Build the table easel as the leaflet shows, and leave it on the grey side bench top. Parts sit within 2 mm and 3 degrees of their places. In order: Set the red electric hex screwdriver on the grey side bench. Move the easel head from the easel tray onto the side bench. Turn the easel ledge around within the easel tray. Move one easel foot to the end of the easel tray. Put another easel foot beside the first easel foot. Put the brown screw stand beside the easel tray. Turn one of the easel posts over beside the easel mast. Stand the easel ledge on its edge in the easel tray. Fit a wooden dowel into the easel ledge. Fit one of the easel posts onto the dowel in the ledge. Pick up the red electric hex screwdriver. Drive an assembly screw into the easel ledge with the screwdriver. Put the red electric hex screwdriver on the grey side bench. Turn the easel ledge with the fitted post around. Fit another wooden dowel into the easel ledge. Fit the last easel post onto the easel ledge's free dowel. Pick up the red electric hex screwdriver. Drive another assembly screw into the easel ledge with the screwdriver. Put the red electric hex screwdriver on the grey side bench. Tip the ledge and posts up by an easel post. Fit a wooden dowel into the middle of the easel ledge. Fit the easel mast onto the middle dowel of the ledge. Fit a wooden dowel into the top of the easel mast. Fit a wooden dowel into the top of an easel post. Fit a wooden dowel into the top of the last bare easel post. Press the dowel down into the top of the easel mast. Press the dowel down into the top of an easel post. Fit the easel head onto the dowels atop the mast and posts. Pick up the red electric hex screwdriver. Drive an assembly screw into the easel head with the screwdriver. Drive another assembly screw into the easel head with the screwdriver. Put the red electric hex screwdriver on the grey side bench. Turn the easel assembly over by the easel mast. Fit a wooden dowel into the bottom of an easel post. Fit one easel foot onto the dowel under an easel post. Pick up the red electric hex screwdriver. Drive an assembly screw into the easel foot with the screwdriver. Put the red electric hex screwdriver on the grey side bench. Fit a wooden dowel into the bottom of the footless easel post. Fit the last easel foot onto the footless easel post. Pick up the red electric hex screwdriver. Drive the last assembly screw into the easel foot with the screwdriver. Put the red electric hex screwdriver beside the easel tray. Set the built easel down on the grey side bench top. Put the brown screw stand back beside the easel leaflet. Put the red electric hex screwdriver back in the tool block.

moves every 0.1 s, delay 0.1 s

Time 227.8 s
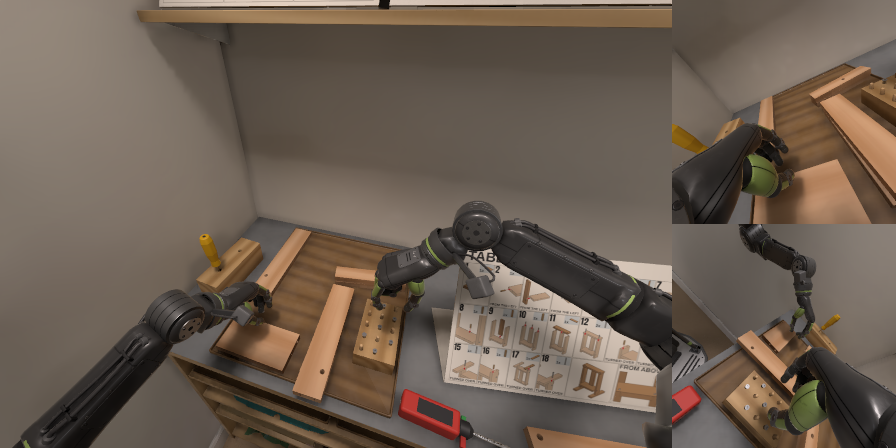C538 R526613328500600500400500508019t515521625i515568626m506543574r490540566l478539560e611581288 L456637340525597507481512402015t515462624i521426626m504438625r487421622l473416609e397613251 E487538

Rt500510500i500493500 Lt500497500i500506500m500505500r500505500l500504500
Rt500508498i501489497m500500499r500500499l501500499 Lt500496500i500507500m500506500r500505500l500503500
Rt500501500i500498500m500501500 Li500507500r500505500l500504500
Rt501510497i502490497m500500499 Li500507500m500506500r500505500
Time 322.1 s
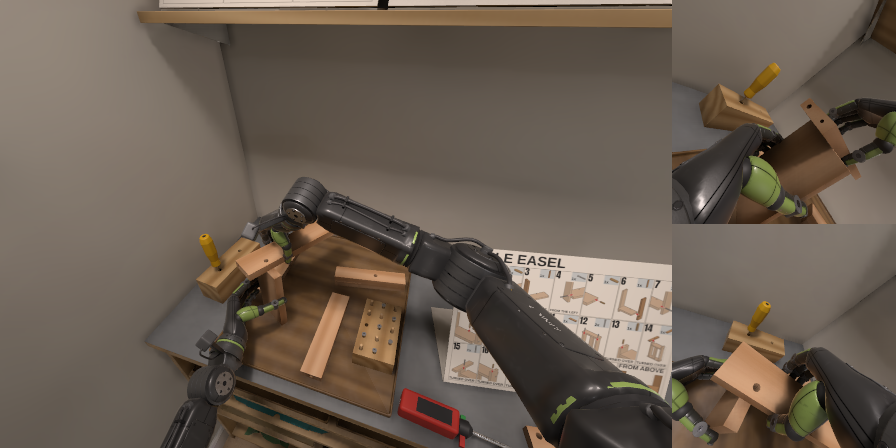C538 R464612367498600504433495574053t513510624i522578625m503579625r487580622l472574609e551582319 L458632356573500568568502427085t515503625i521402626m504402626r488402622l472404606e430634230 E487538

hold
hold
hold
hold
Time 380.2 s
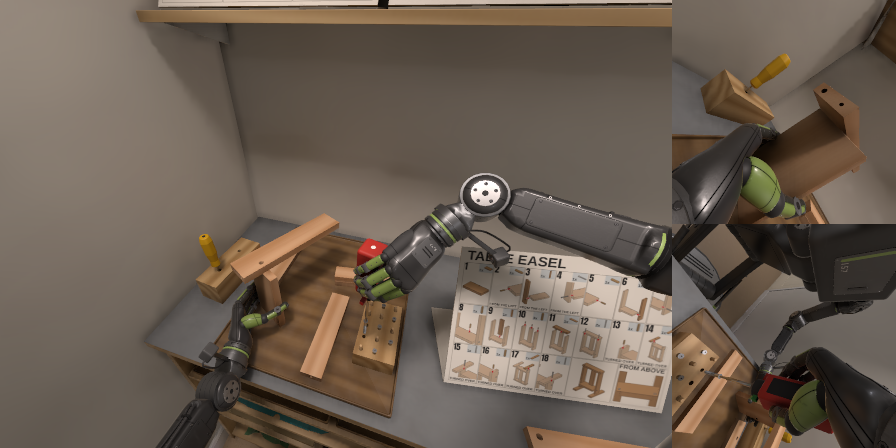C538 R516596329441572537453507412036t515522624i521573626m504572625r487570621l472569609e613561291 L459638356575490566566501425082t515500624i521396624m503411626r487406622l472398604e420631235 E487538

R497480500
R490477503500502500500e493491509
R482477508500503500500e488490515
R474473513500504500500e481490521
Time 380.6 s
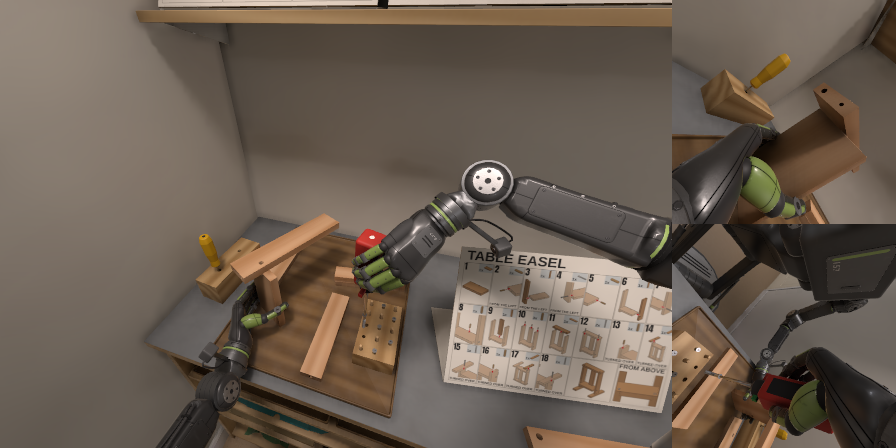C538 R513588331442572538452507413036t515522624i521573626m504572625r487570621l472569609e610558295 L459638356575490566566501425082t515500624i521396624m503411626r487406622l472398604e420631235 E487538

R469470516500506500500e477488523
R466467518500507501500
R466467518500506501500
R464468517501506500500
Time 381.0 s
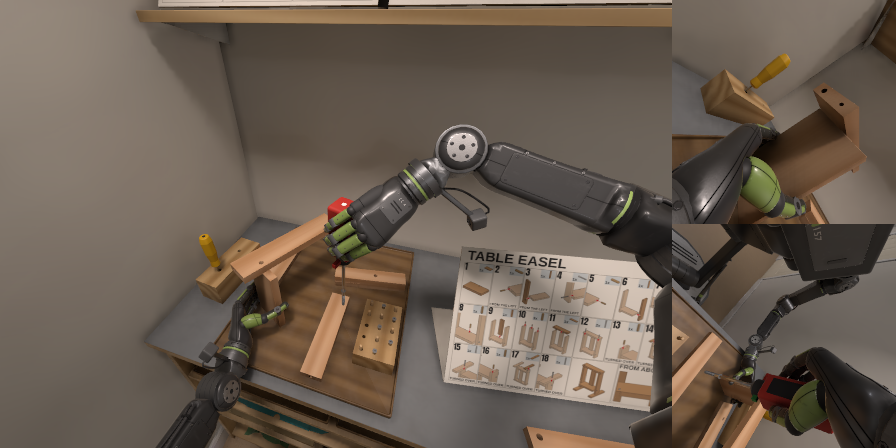C538 R500576339445572542445506417036t515522624i521573626m504572625r487570621l472569609e599552306 L459638356575490566566501425082t515500624i521396624m503411626r487406622l472398604e421631235 E487538

R462470516501507500500
R459472515501507501500e465481518
R457476513501507501500e462478516
R455481510501508500500
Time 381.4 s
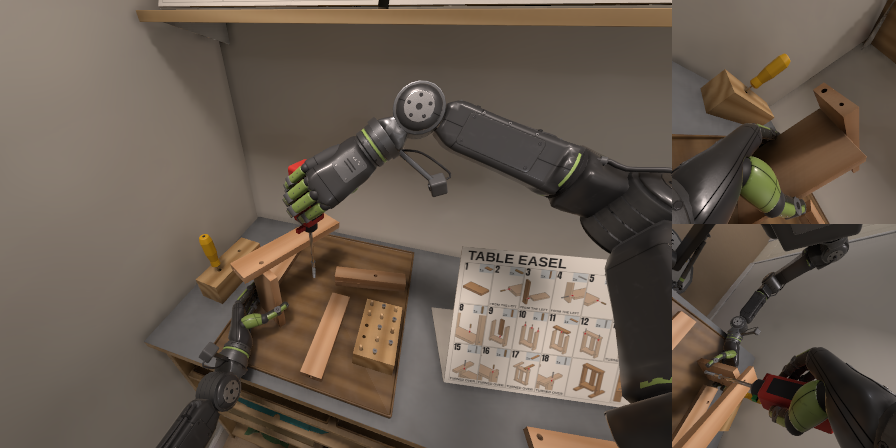C538 R483564347450572548437507423036t515522624i521573626m504572625r487570621l472569609e583544314 L460638356575490566566501425082t515500624i521396624m503411626r487406622l472398604e421631235 E487538

R455485507501508500500
R460490504501506501500
R467494502500505501500
R475496501501504501500e478491503
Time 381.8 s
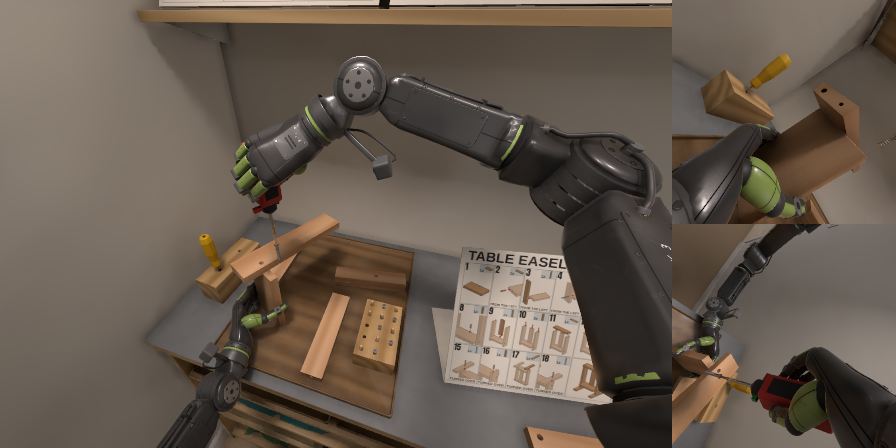C538 R465559350455572553429507430036t515522624i521573626m504572625r487570621l472569609e568539318 L460638356575490566566501425082t515500624i521396624m503411626r487406622l472398604e421631235 E487538

R482497500501503500500
R490497499
R495498499
R498498499500501501500
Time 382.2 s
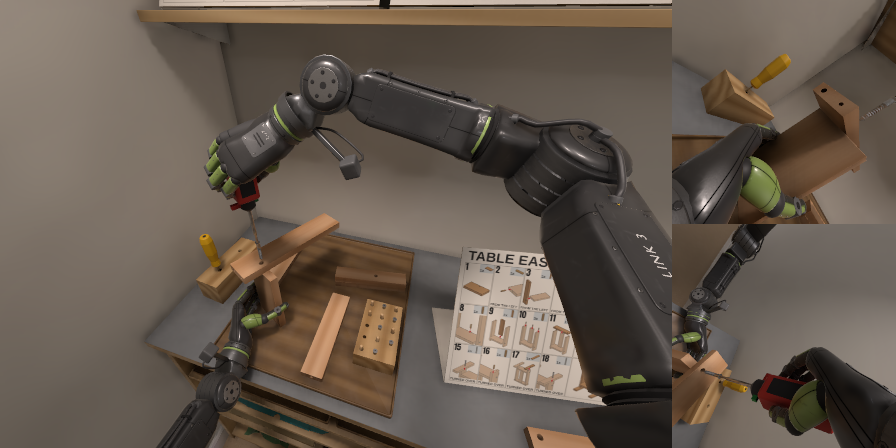C538 R458559351457572554426507433036t515522624i521573626m504572625r487570621l472569609e563536318 L460638356575490566566501425082t515500624i521396624m503411626r487406622l472398604e421631235 E487538

hold
hold
hold
R500498498
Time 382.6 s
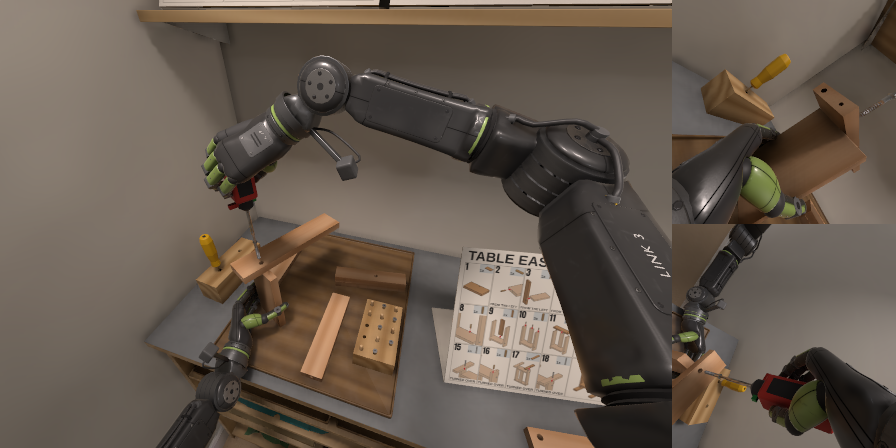C538 R457559351457572554426506433036t515522624i521573626m504572625r487570621l472569609e563536318 L460638356575490566566501425082t515500624i521396624m503411626r487406622l472398604e421631235 E487538

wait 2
R500499499
R501501500500499499500
R501503501499499499500
R501503501
R501503500
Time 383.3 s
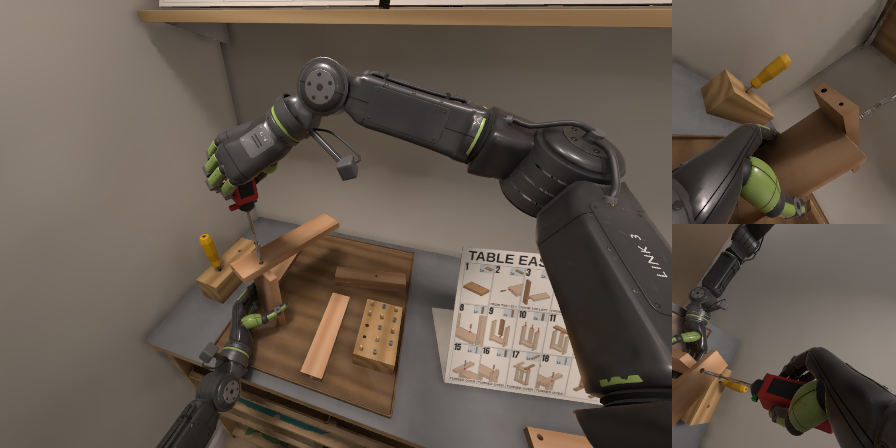C538 R458560352457573553427507432036t515522624i521573626m504572625r487570621l472569609e563538319 L460638356575490566566501425082t515500624i521396624m503411626r487406622l472398604e421631235 E487538

R501504499
R500504498
R500504499
R500504499
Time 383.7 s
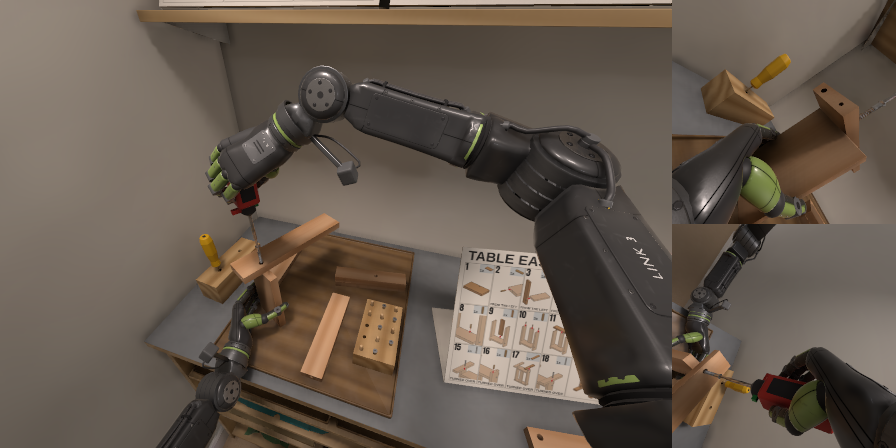C538 R458563352457573553427506432036t515522624i521573626m504572625r487570621l472569609e563539319 L460638356575490566566501425082t515500624i521396624m503411626r487406622l472398604e421631235 E487538

R501504498
R501503498
R501504498
R500504498
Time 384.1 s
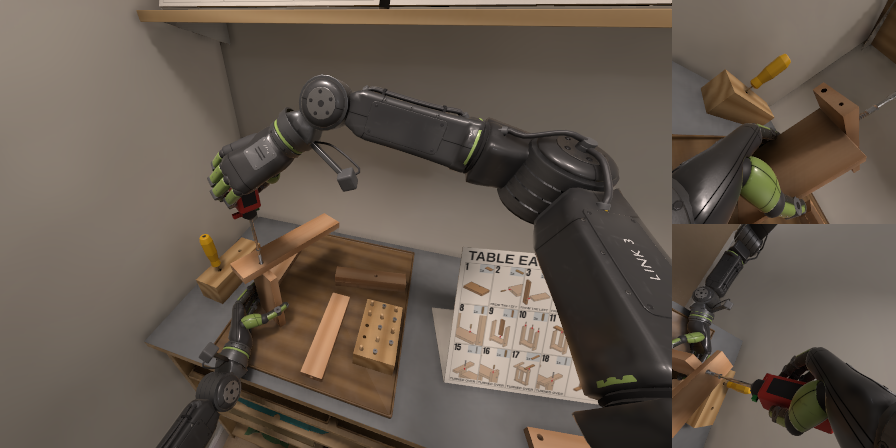C538 R458565352457573553426506433036t515522624i521573626m504572625r487570621l472569609e564540319 L460638356575490566566501425082t515500624i521396624m503411626r487406622l472398604e421631235 E487538

R500504498
R500503498
R500503499 Lr501509500l500505503
R500504499m501489497
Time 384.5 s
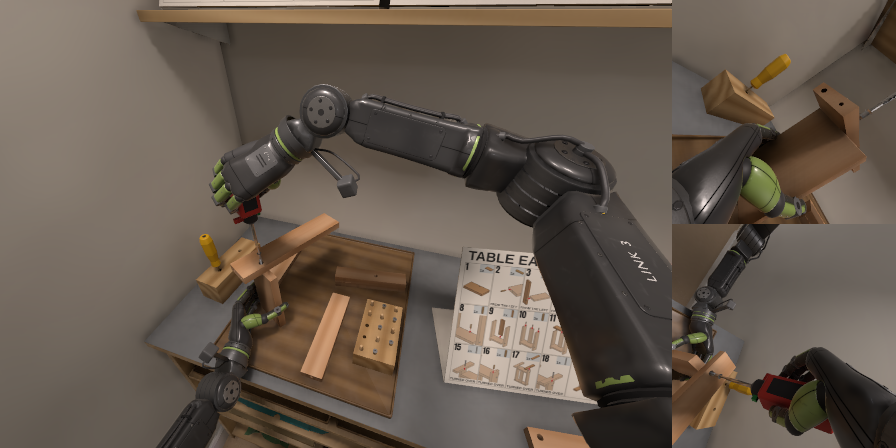C538 R458567352457573553426506433036t515521624i521573626m504572625r487570621l472569609e564541319 L460638356575490566566501425082t515500624i521396624m503411626r487406622l472398604e421631235 E487538

R500498499 L500499499500500500500l500508504
hold
R500498499
hold
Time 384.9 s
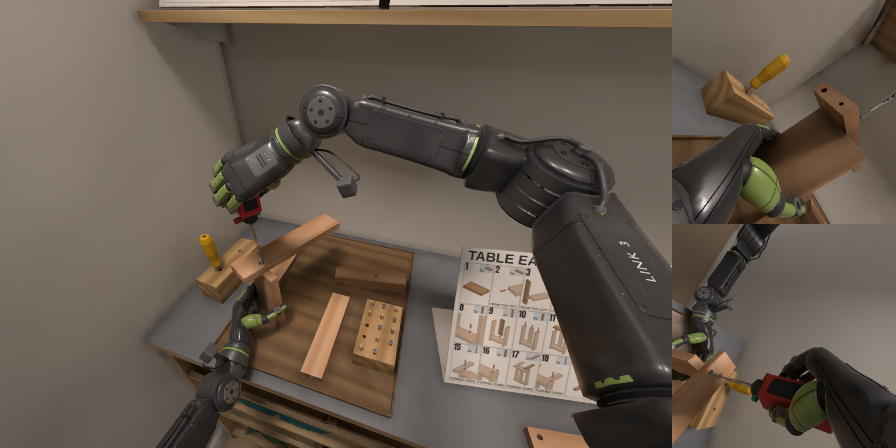C538 R458567352457573553426506433036t514521624i521572626m504572625r487570622l472569609e564542319 L460638356575491566566502425082t515500624i521396624m504411626r488406622l472398604e421631235 E487538

hold
hold
Rt503546479i500474492m501487496
R500501499t506555469i499468488m501483494r500492498l501497499
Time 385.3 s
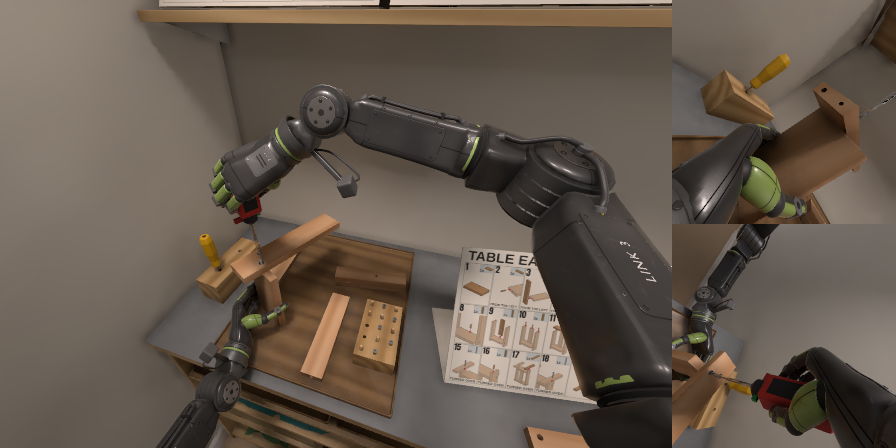C538 R458567352457573553426506433036t515521624i521572626m504572625r487570622l472569609e564541319 L460638356575490566566502425082t515500624i521396624m504411626r488406622l472398604e421631235 E487538

R500504499t506556467i499467487r500491498
R501505498t506556467i500466487l501496499
R501506498
R501507499499500499500
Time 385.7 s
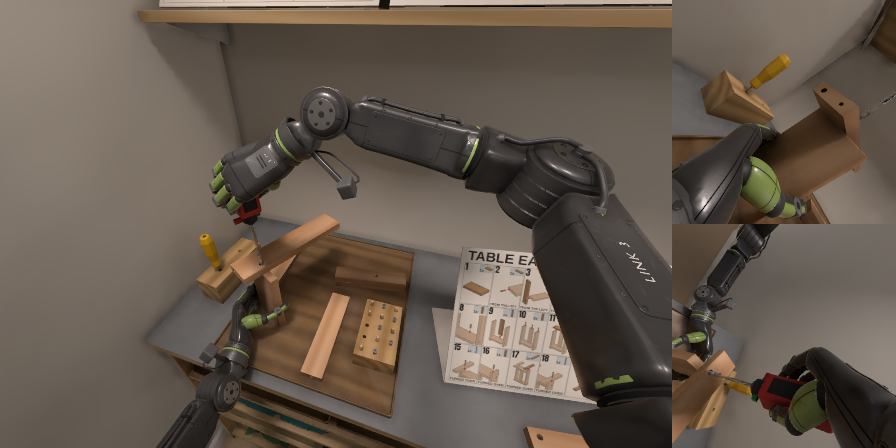C538 R458567352457572554426506433035t514521624i524571626m505571625r486571622l473569609e564542320 L460638356575490566566502425082t515500624i521396624m503411626r488406622l472398604e421631235 E487538

R501508500t508558466i496470488l500496500
R501509500
hold
hold
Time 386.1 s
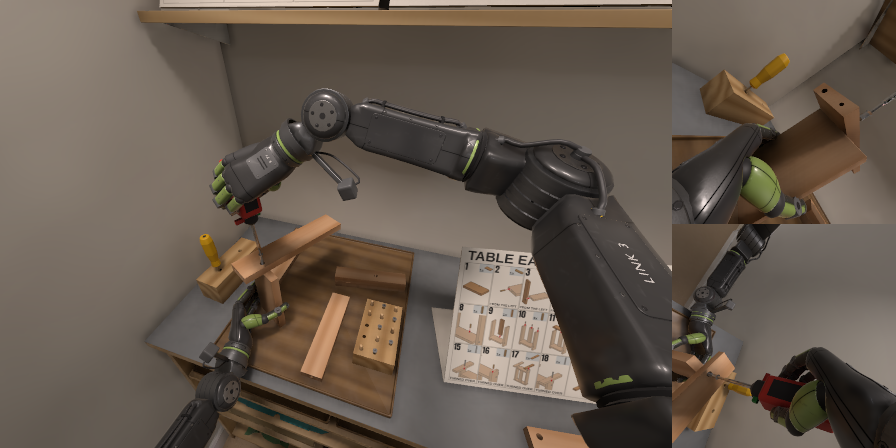C538 R458568352456573553427505432035t512521624i520571625m505571625r486570622l472570609e564543320 L460638356575491565566502425082t515500624i521396624m503411626r488406622l472398604e420631236 E487538

R500508500
hold
Rt511558466i500469489
R501508500
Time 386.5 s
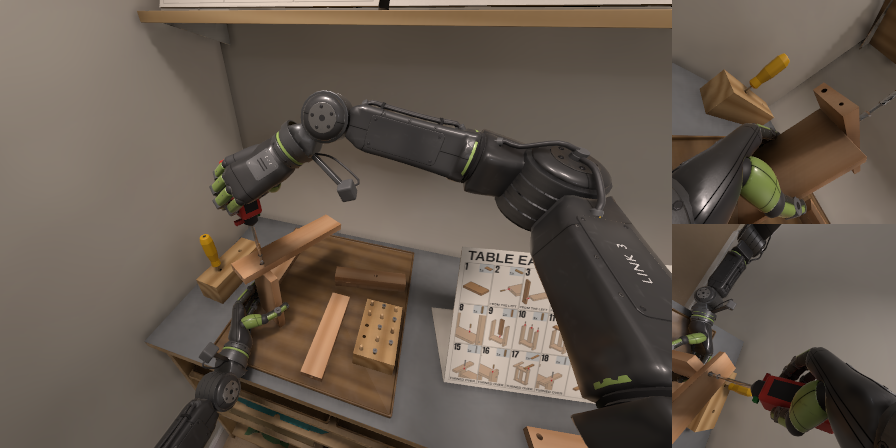C538 R457568352456573553427505432035t512521624i519571625m505571625r486570622l471569609e564543320 L460638356575491565566502425082t515500624i521396624m503411626r488406622l472398604e420631236 E487538

hold
R501507499i503468488
R501508499
hold
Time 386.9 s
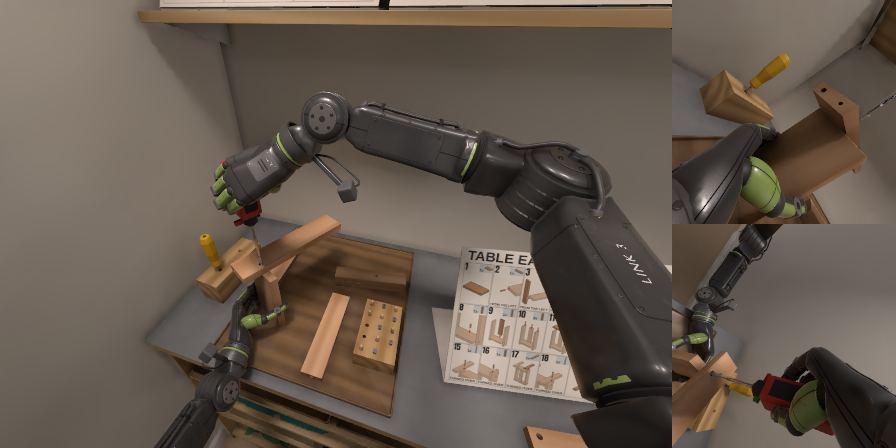C538 R458569352456573553427506432035t511521624i516571625m504571625r486570622l471569609e564543320 L460638356575490565566502425082t515500624i521396624m503411626r488406622l472398604e420631236 E487538

hold
R500508500
R500508500t512558465r502491497l501497499
hold
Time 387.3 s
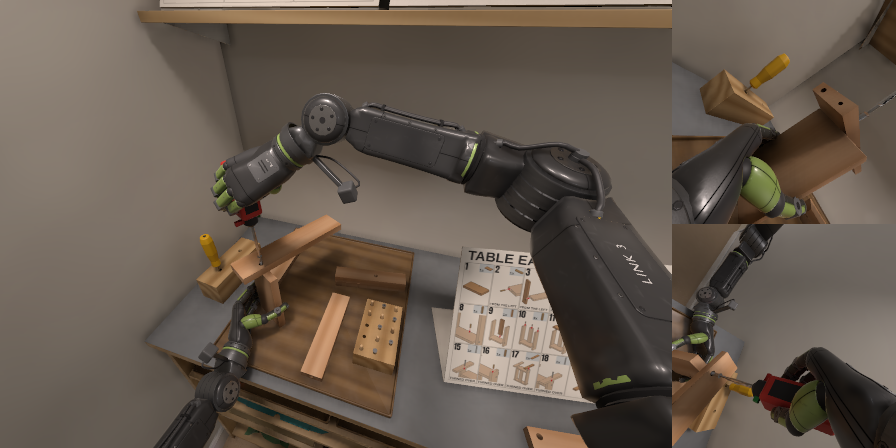C538 R458569352456573553427506432035t511521624i516571625m504571625r486570622l471569609e564544320 L460638356575490565566502424082t515500624i521396624m503411626r488406622l472398604e420631236 E487538

R501508500 Lt502444491l498508504
R501508499
hold
R500508500
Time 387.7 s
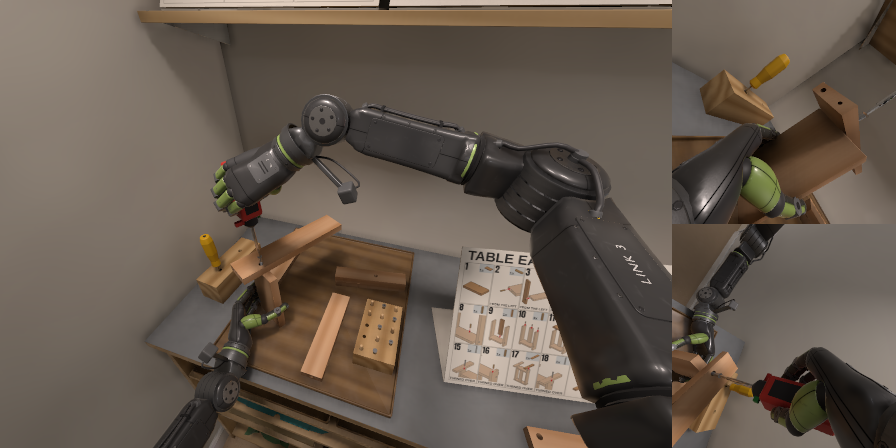C538 R458570352456573553427506432035t511521624i516571625m504571625r486570621l471569609e564544320 L460638356575490565565502424082t515500624i521396624m503411626r487406622l472398604e419631236 E487538

R500508500t513559465m500485495r501492498
R501508500
R501509500
hold
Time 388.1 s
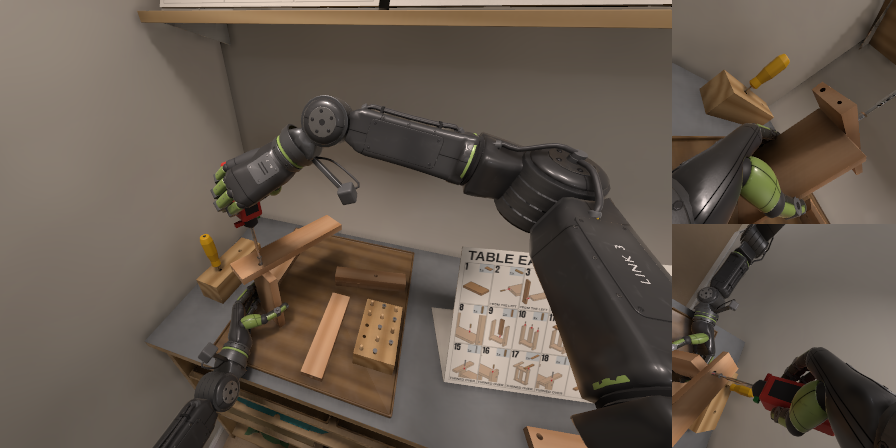C538 R458570352456573553427506432035t511521624i516571625m503571625r486570621l471569609e564544320 L460638356576490565565502424082t515500624i521396624m503411626r487406622l472398604e419631236 E487538

hold
Rt514559464l500497500
hold
R500508499
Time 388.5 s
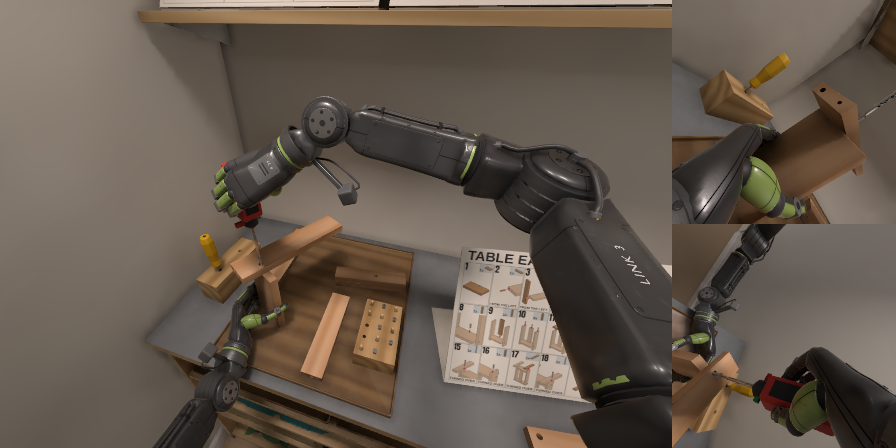C538 R458570352456573553427506432035t511521624i516571625m503571625r486570621l470568609e564544320 L460638356576490565565502424082t515500624i521396624m503411626r487406622l472398604e419631236 E487538

R501509499l501500500
hold
hold
Rl500498500
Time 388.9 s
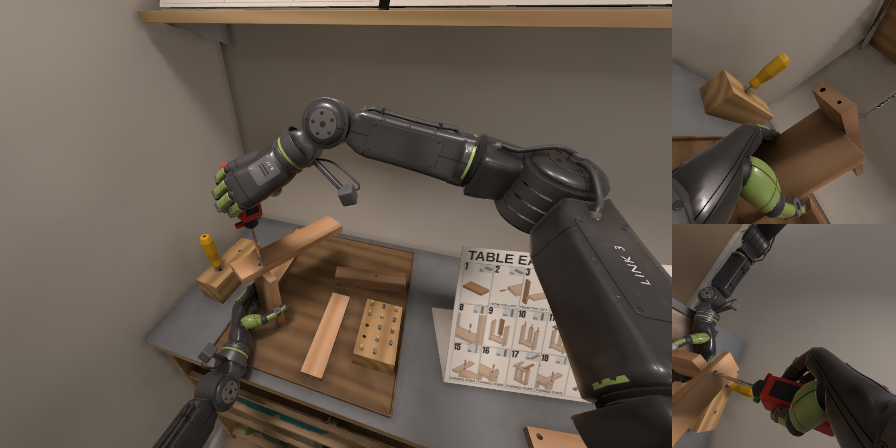C538 R458571352456573553427506432035t511521624i516571625m503571625r486570621l470569609e564544320 L460638356576490565565503424082t515500624i521396624m503411626r487406622l471398604e419631236 E487538

R500509500
hold
hold
R501509499
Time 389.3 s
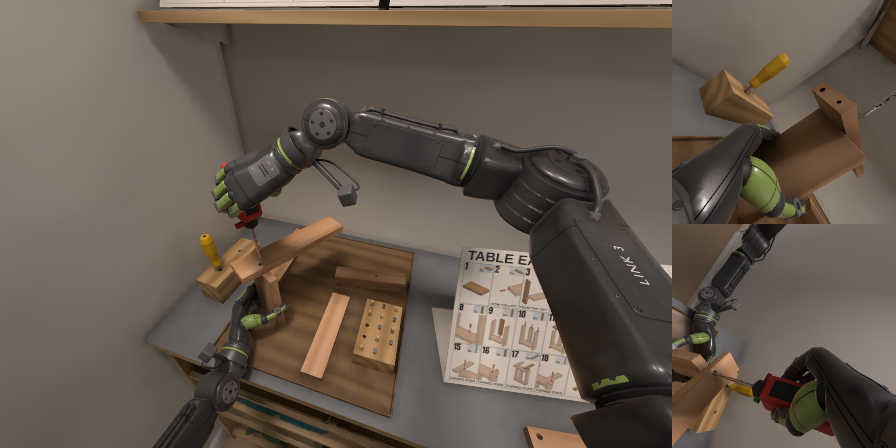C538 R458571352456572553427506431035t511521624i516571625m503571625r486570621l470569609e564544320 L460638356576490565565503424082t515500624i521396624m503411626r487406622l471398604e419631236 E487538

Rt515559464i504468488l500499500
hold
hold
Ll500508503
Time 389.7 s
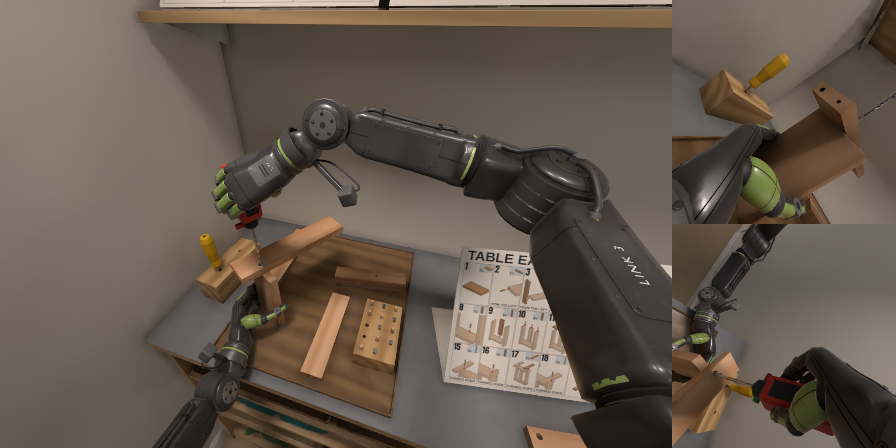C538 R458571352456572553427506432035t512521624i518571625m503571625r486570621l470569609e564545320 L460638356576490565565503424082t515500624i521396624m503411626r487406622l471398604e419631236 E487538

hold
Ri502469489l499499500 Ll500506503
hold
R501510500t515559463i498473490m500486496r500492498l499498500 Lt503444491l499503502
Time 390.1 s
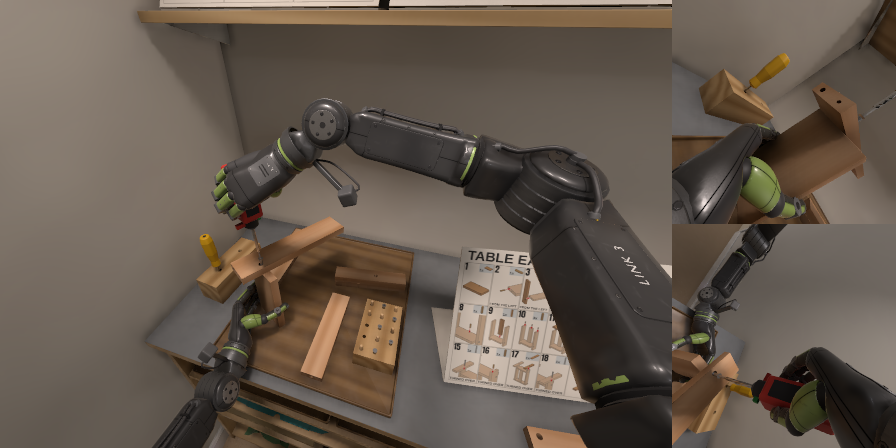C538 R457571352456572553427506431035t512520624i528569625m504570624r487570621l470570609e564545320 L460638356576490564565502424082t514500624i521396624m503411626r487406622l472398604e419630236 E487538

R501510500t515561464i491480494 Ll499507504
Rt515561463i491479493m500487497r500493498l501498500
Rt516561463i494476492
Rt516560463i495473490m501486496l503497499
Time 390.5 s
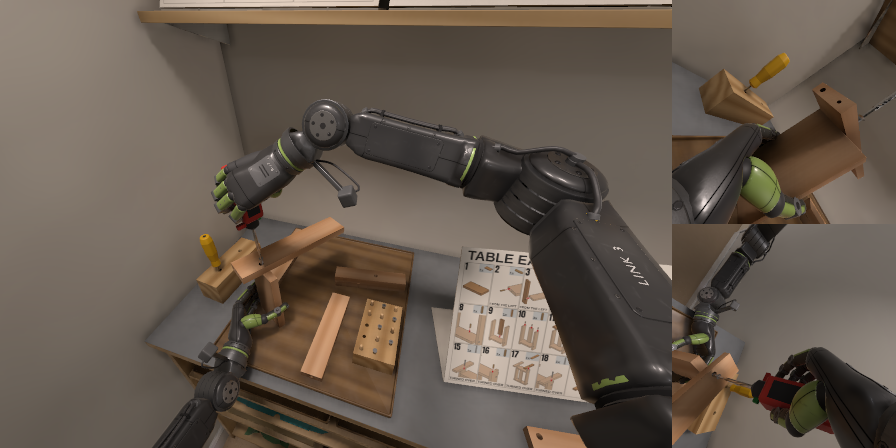C538 R457571352456572553428506431035t512520624i526570625m503571625r486571621l469570609e564545320 L460638356576490565565502424082t514500624i521396624m503411626r487406622l472398604e419630236 E487538

Rl503496499
hold
R501509500l503495499
hold
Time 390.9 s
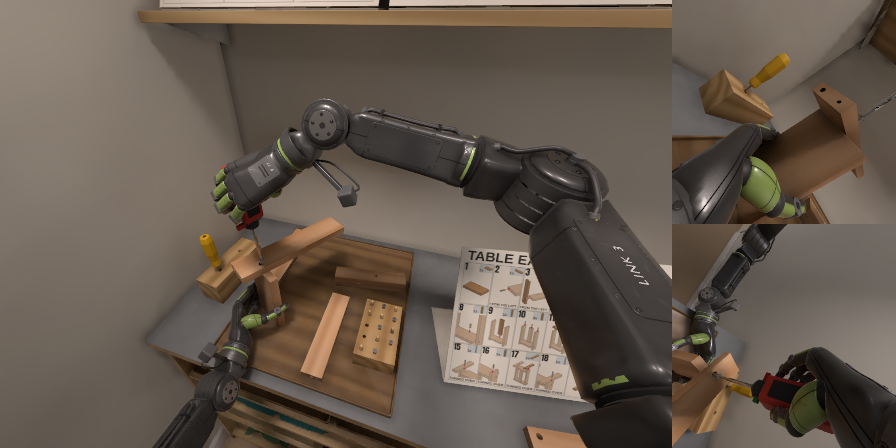C538 R457571352456573553428506431035t512520624i526570625m503571625r486571621l470570609e564545320 L460638356576490565565502424082t514500624i521396624m503411626r487406622l472398604e419630236 E487538

hold
hold
R500509500t516560463i494472490l504495500
hold
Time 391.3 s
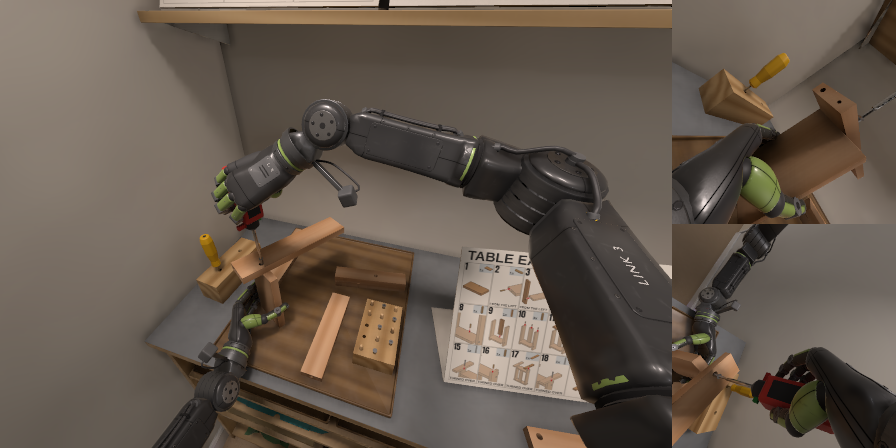C538 R458571352456573553428506431035t512520624i526570625m503571625r486571621l470570609e564545320 L460638356576490564565502424082t514500624i521396624m503411626r487406622l472398604e419630236 E487538

hold
Rt517560462i494471489l503496499
hold
hold
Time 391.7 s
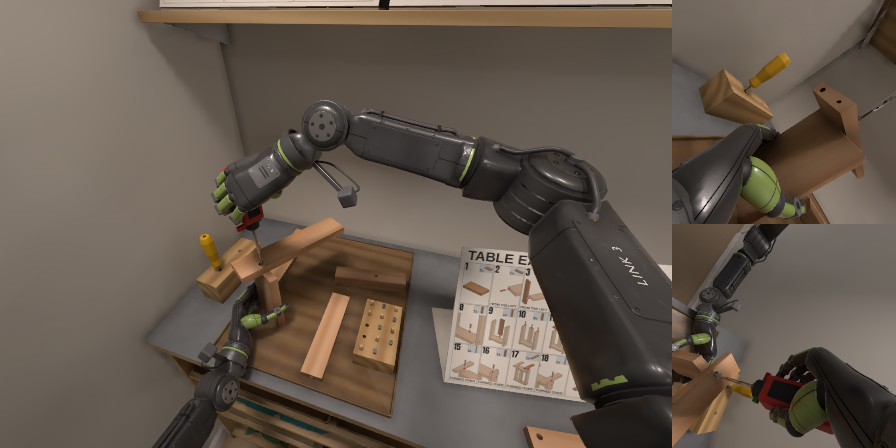C538 R458572352456573553428506431035t513520624i525570625m503571625r486571621l472569609e564545320 L460638356576490564565502424082t514500624i521396624m503411626r487406622l472398604e419630236 E487538

hold
R501507499
R501507499
R501507499
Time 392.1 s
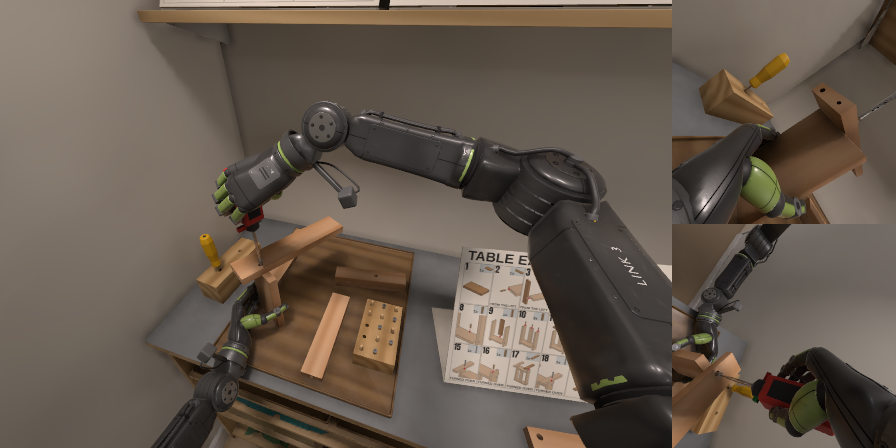C538 R458572352456573553428506431035t514520624i523570625m503570625r486570621l473569609e564545320 L460638356576490564565502424082t514500624i521396624m503411626r487406622l472398604e418630236 E487538

R500507500
R500507500
R500508499
hold
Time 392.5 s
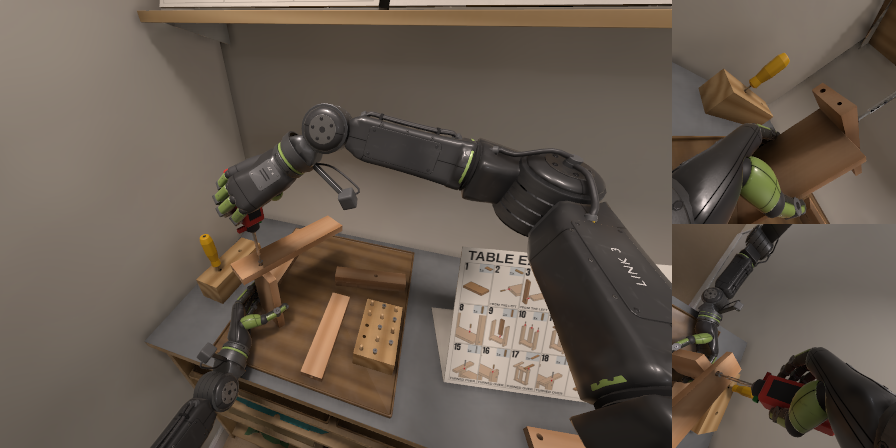C538 R458573352456573553428506431035t514520624i523570625m503570625r486570621l473569609e564546320 L460638356576490564564502424082t514500624i521396624m503411626r487406622l472398604e418630236 E487538

hold
R501508499i497469488l500498500
Lt504444491i499522505l499506503
hold
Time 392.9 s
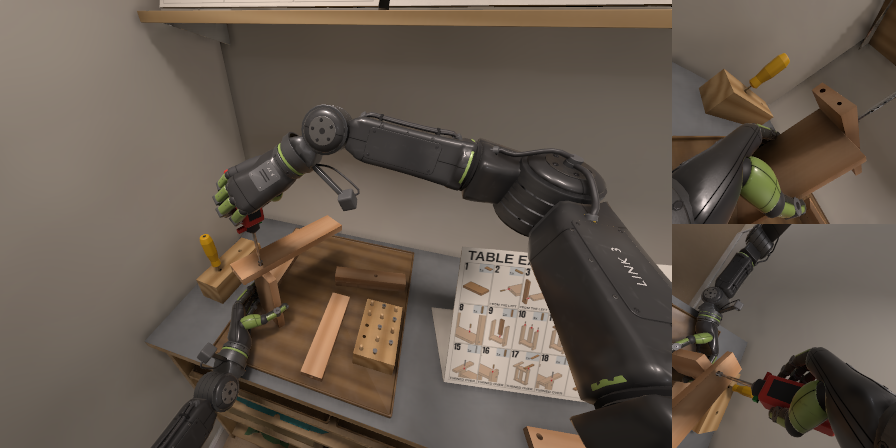C538 R458573352456572553428507431035t514520624i523570625m503570625r486570621l473568609e564546320 L460638356576490564565502424082t514500624i521395624m503411626r487406622l472398604e418630236 E487538

R500508500
R500508500 Li500524506l500507503
hold
R501508499
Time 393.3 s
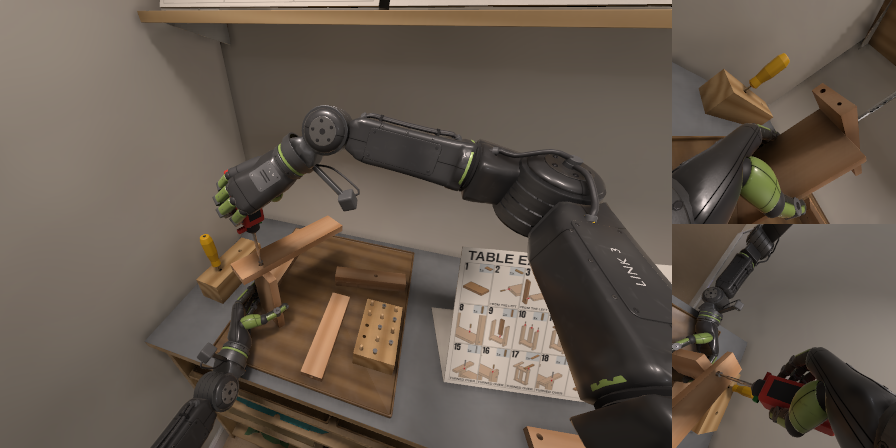C538 R458573352456572553428507431035t514520624i523570625m503570625r486570621l473569609e564546320 L460638356576490564565502424084t514500624i520392623m503411626r487406622l472399604e418630236 E487538

R501508499 Ll499502501
hold
hold
R500508500
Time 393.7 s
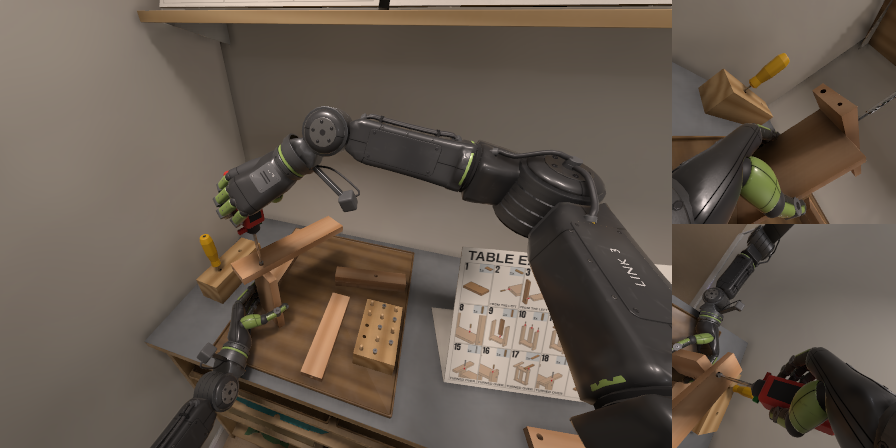C538 R458574352456572553428507430035t513520624i523570625m503570625r486570621l473569609e564546320 L460638356576490564564502424084t514500624i520392623m503410626r487406622l472398604e418630236 E487538

Rl499496500
hold
R501508499
hold
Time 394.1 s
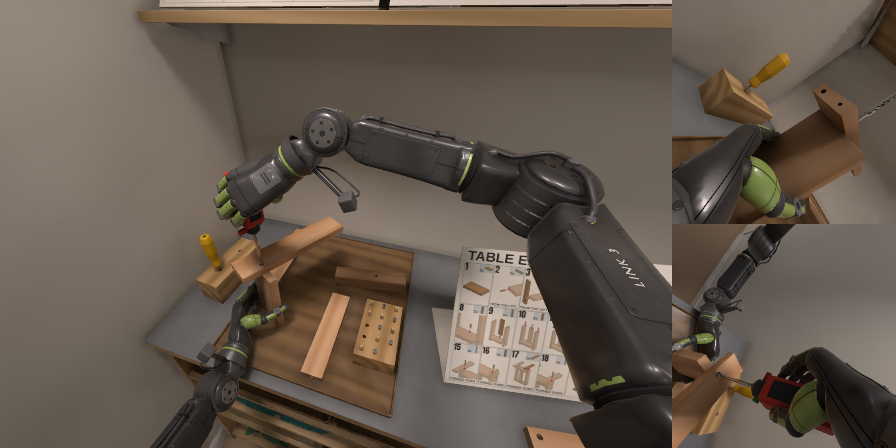C538 R458574352455572553429507430035t513519624i523570625m503570624r486570621l472569609e564547320 L460638356576490564564502423084t514500624i521392623m503410626r487406622l472398604e418630236 E487538

Rr501493499l499498500
R500508499
hold
hold
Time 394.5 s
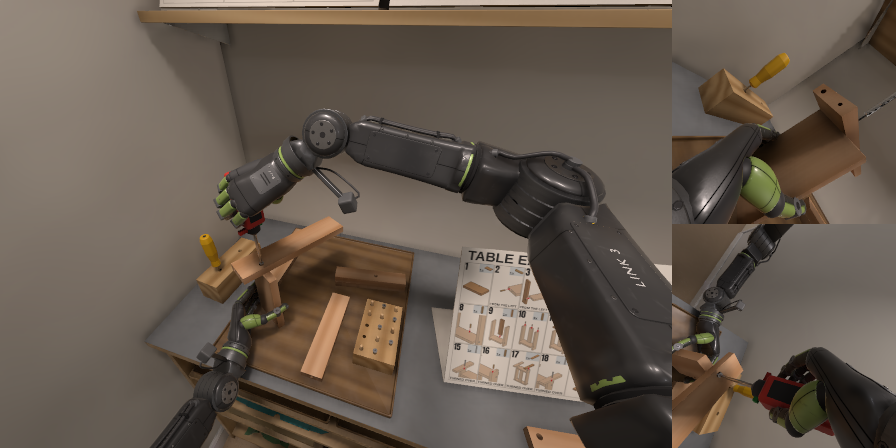C538 R457574352456572553428507431035t513519624i523570625m503570625r486571621l472569609e564546320 L460638356576490564564502423084t514500624i521392623m503410626r487406622l472398604e418630236 E487538

R501509499
hold
hold
hold
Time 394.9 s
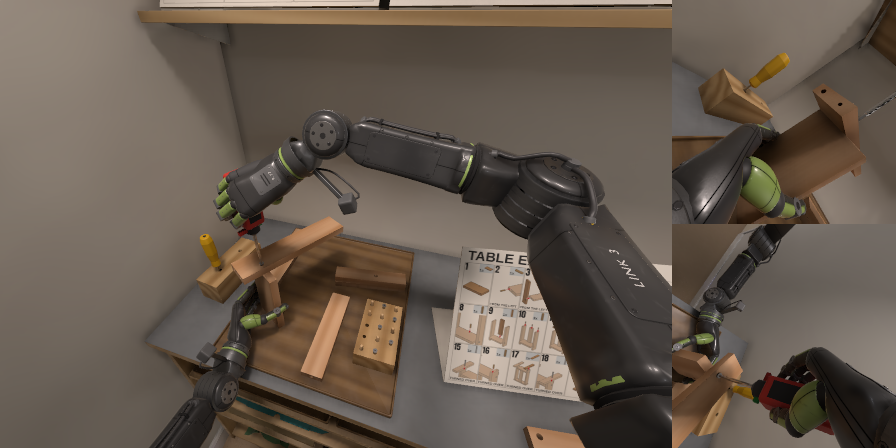C538 R458574352455572553428506431035t513520624i523570625m503570625r486570621l471569609e565547320 L460638356576490564564502423084t514500624i521392623m503410626r487406622l472398604e418630236 E487538

hold
hold
hold
hold
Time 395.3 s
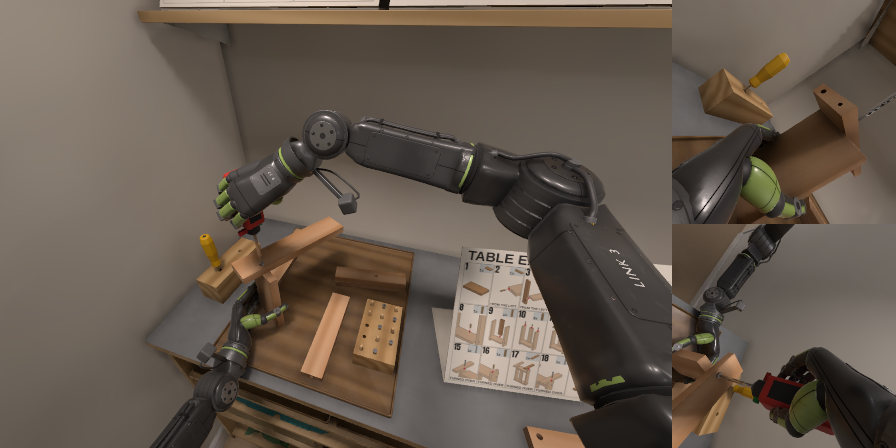C538 R458575352455572553428507430035t513519624i523570625m503570625r486571621l471569609e565547320 L460638356576490564564502423084t514500624i521392623m503410626r487406622l472398604e418630237 E487538

hold
hold
R501509500
hold
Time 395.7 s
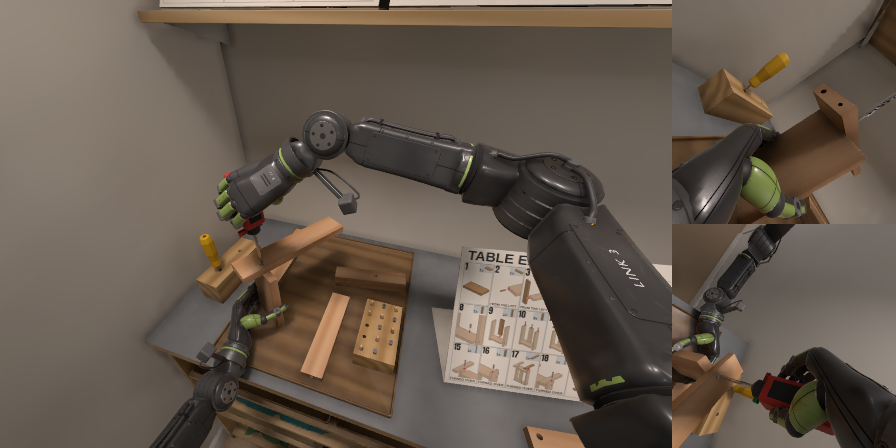C538 R458575352456572553428507431035t513519624i523570625m503570625r486570621l471569609e565547320 L460638356576490564564502423084t514500624i521392623m503410626r487406622l472398604e418630236 E487538

hold
Rm502487497r501492498l501497499
hold
Rl501496499
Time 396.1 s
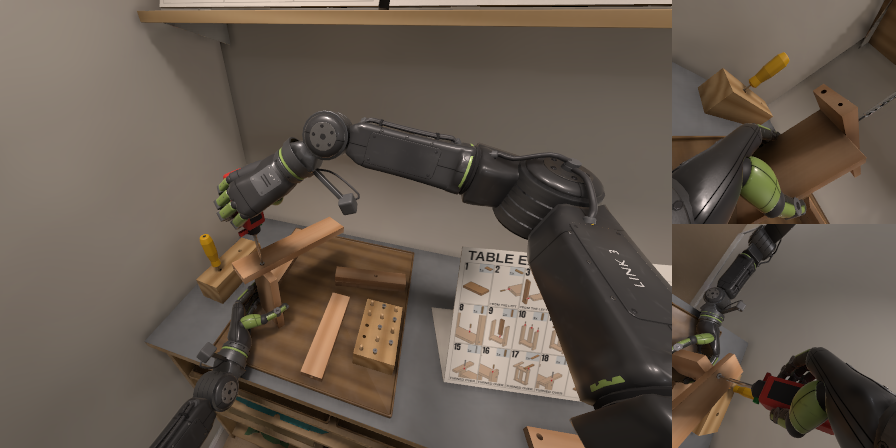C538 R458575352455572553429506430036t512519624i523569625m504570625r486571621l472570609e565547321 L460638356577490564564502423084t514500624i521392623m503410626r487406622l472398604e418630237 E487538

hold
hold
hold
hold
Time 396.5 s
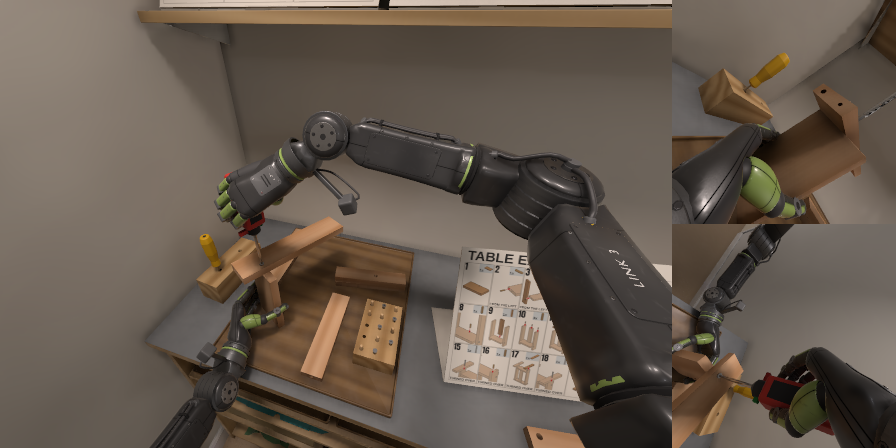C538 R458575352455572553428506431036t513519624i523569625m504570625r486570621l472569609e565547321 L460638356576490564564502423084t514500624i521392623m503410626r487406622l472398604e418630237 E487538

Lt505444491m500512499
hold
hold
hold
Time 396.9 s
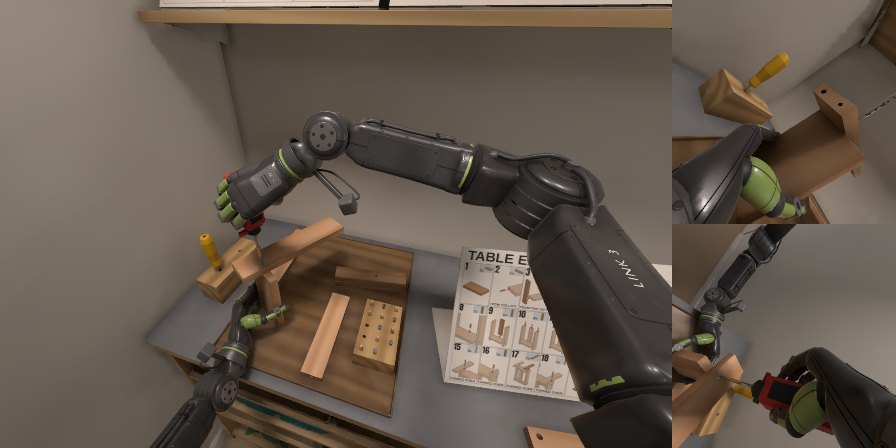C538 R458575352455572553429507430036t513519624i523569625m504570625r486571621l472569609e565547321 L460638356577490564564502423084t515500624i521392623m503410626r487406622l472398604e418630237 E487538

R501509500
hold
hold
hold
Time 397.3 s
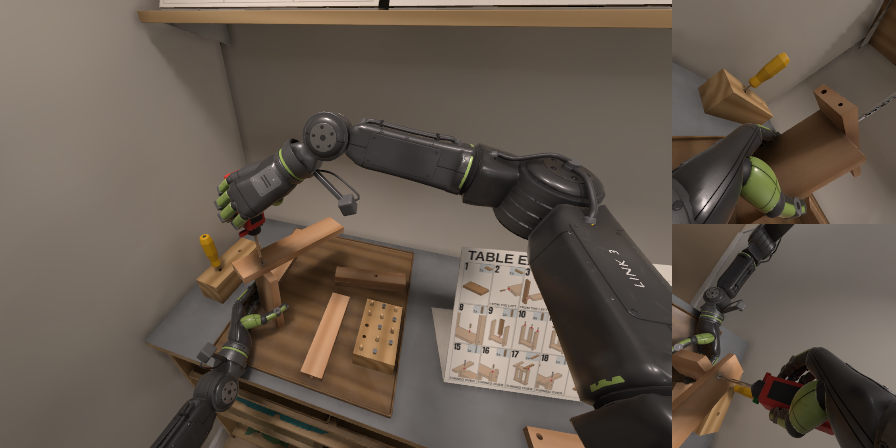C538 R458575352455572553428507431036t512519624i523569625m504570625r486571621l472570609e565547321 L460638356576490564564502423084t515500624i521392623m503410626r487406622l472398604e418630237 E487538

hold
hold
hold
hold
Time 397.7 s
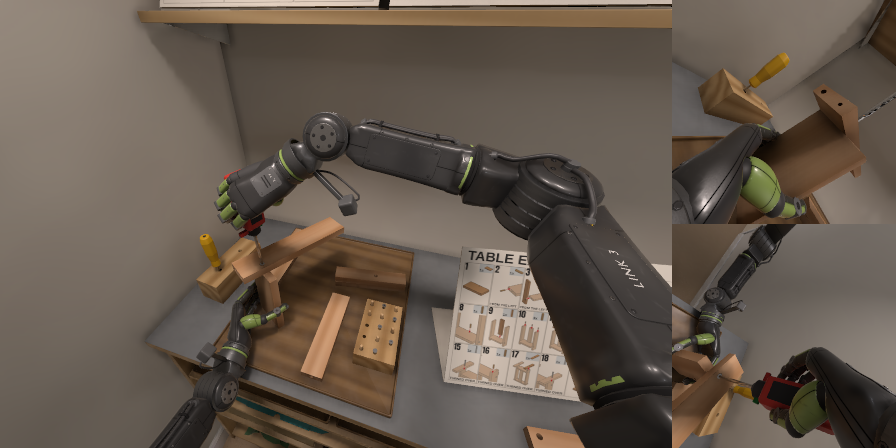C538 R458575352455572553429506430035t512519624i523569625m504570625r486571621l472570609e565547321 L460638356577490563564502423084t515500624i521392623m503410626r487406622l472398604e418630237 E487538

hold
hold
R500508500
hold
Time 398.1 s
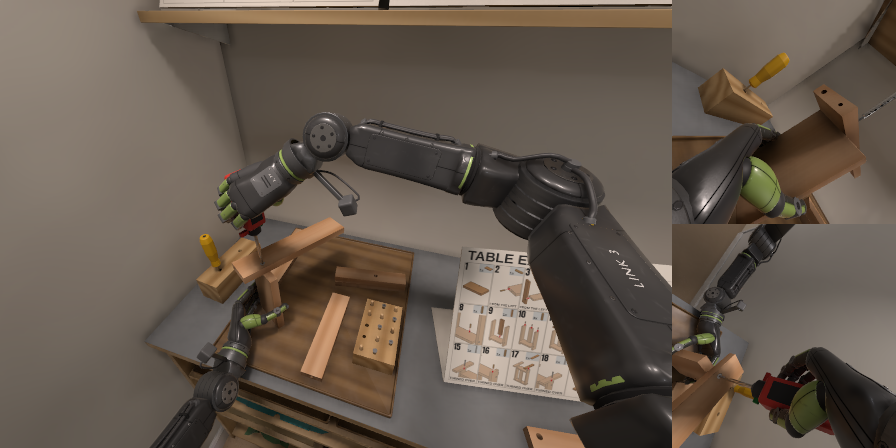C538 R458575352455572553428507430036t513519624i523569625m504570625r486571621l472569609e565547321 L460638356576490564564502423084t515500624i521392623m503410626r487406622l472398604e418630237 E487538

hold
R501509500
Rm500488497r501492498l499496500
hold
